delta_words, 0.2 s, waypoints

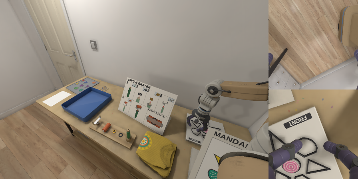R 387 577 396, 1 100 0, -65 0 76, 33, tips 0 -26 146, 0 24 146. L -593 336 -292, 0 100 0, 87 0 50, 126, tips 0 75 146, 0 -74 147. Base. Head -30 35. Camera 676, 0 58 82, 100 0 0

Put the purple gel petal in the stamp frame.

R left 55 up 10 near 18 tipaway 0 open 4t500498500i500502501 L right 1 tipaway 0 B500500500
